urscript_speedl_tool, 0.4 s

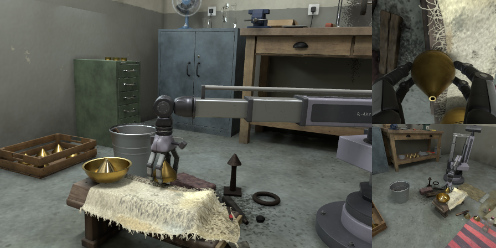R -67 412 1045, 1 100 0, -48 1 -88, 80, tips 19 -50 147, 18 47 147, -18 45 147, -18 -48 147. Camera 662, 1 21 98, 100 -3 0

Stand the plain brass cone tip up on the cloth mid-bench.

speedl(in_tool([-0.080, 0.162, -0.001, -0.01, 0.00, -0.02]), a=5)
rq_move(124)
set_thumb([0.000, 0.000, 0.000])
set_index([0.000, 0.000, 0.000])
set_middle([0.000, 0.000, 0.000])
set_ring([0.000, 0.000, 0.000])
